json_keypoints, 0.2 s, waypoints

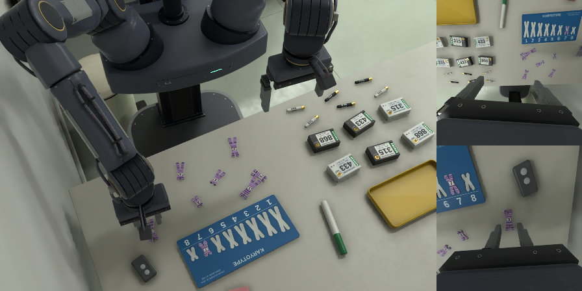R 544 -226 30, 0 0 -100, 2 -100 0, 34. L 477 132 258, 0 0 -100, 0 -100 0, 110. Camera 995 -188 1021, -51 15 -85, 32 95 -2
{"right": {"points": [544.5, -226.4, 150.2, 543.7, -199.3, 30.2, 545.0, -253.5, 30.2]}, "left": {"points": [477.0, 131.9, 377.5, 476.7, 67.0, 257.5, 476.7, 197.0, 257.6]}}

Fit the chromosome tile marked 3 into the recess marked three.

{"right": {"points": [544.6, -226.2, 148.3, 543.7, -199.2, 28.3, 544.9, -253.5, 28.3]}, "left": {"points": [476.6, 132.0, 377.6, 476.5, 67.0, 257.6, 476.5, 197.0, 257.6]}}
